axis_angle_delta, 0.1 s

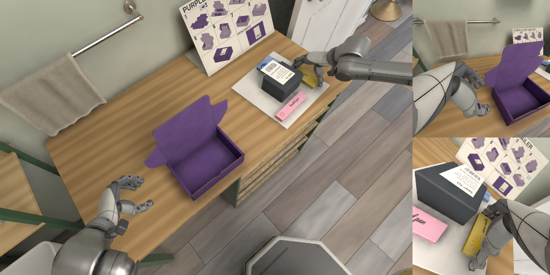R 666 -546 825, 0 0 -100, 100 5 0, 104, tips 8 -15 131, 25 115 133, 6 115 134, -12 117 130. L 623 232 1004, -4 -57 -82, -100 7 0, 49, tips 13 -18 134, 25 -83 135, 7 -84 135, -11 -85 132. Base. Camera 365 145 1627, 40 -21 -89, -62 -78 -9

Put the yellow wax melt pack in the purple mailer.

right position: 0.0 0.0 0.0; thumb: 0.0 -0.1 -0.1; index: 0.0 -0.5 0.2; middle: 0.0 -0.6 0.1; ring: 0.0 -0.5 0.2
left rotation: -0.46 -0.88 0.07 0.1; thumb: 0.0 0.0 0.0; index: 0.0 0.0 0.0; middle: 0.0 0.0 0.0
